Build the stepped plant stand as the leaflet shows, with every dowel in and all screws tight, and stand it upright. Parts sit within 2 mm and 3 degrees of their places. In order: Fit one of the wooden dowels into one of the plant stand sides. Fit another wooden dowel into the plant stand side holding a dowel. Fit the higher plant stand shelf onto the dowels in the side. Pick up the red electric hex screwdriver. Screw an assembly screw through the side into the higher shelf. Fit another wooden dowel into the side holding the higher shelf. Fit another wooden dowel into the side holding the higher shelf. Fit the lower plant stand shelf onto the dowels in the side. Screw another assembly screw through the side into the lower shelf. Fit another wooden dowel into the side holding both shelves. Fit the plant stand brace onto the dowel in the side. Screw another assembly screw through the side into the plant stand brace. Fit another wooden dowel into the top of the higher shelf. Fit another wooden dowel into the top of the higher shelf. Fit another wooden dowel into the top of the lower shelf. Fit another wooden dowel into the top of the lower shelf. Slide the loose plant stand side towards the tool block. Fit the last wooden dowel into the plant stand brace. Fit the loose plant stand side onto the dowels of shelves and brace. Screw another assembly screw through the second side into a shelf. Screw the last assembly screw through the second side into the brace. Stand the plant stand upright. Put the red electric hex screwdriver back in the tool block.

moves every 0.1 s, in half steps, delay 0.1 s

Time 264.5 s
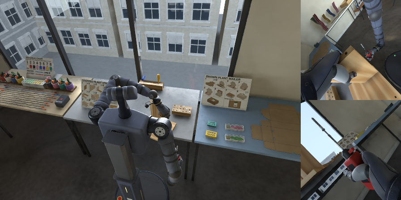C542 R522877485475493597594473522000t524533625i521546612m506533595r492532595l474544604e515816414 L502796517499600501422499562011t517470624i521443625m505445625r487447621l473448609e413727559

R498536500e502538498 Le490526500
R500536500e502538498 Le492526500
R500538500e500538498 Le492526500
R500536502e500538496 Le492526500
R498536500e502538496 Le492526500
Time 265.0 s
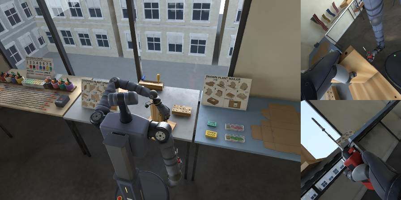C542 R522887485475493597594473522000t524533625i521546612m506533595r492532595l474544604e515826414 L502796517499600501422499562011t517470624i521443625m505445625r487447621l473448609e411732558

R500536500e502538496 Le492528498
R500538500e502538498 Le492528498
R498538500e500538498 Le494528498
R500536500e502538498 Le494528498
R500534500e502536496 Le494528498
